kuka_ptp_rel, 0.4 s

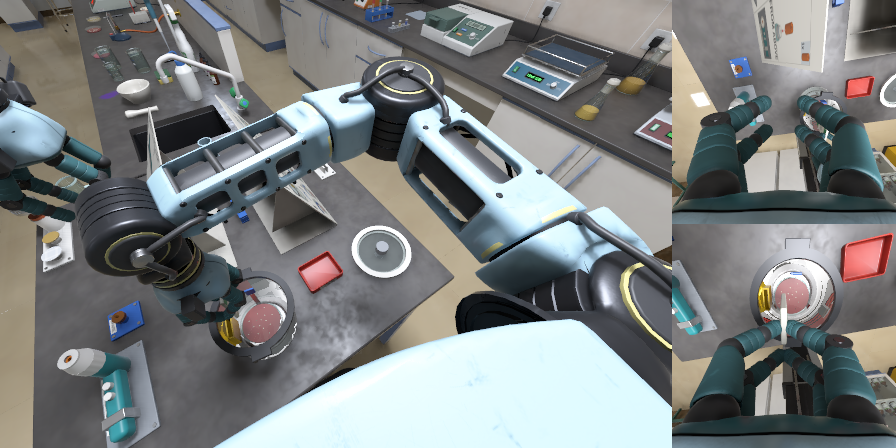R joints 96 5 -92 106 -84 87 14, 319 74 1135, 0 -1 -100, -6 -100 1, 0, tips 19 -8 130, 19 8 130, -19 5 130, -19 -5 130. L joints 115 41 -97 91 -71 99 -43, 490 182 1270, 0 0 -100, -6 -100 0, 26, tips 19 21 131, 19 -21 131, -19 -21 131, -19 21 131. Torso joints 853. Base. Camera 119 -30 1542, 52 -26 -81, -45 -89 0

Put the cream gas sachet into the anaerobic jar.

R: PTP_REL {A1 -0.25, A2 -0.87, A3 -0.41, A4 -0.67, A5 -0.33, A6 -0.33, A7 0.19}
L: PTP_REL {A1 0.00, A2 0.16, A3 0.00, A4 0.08, A5 -0.01, A6 -0.01, A7 -0.07}
L: GRIP(25.4)
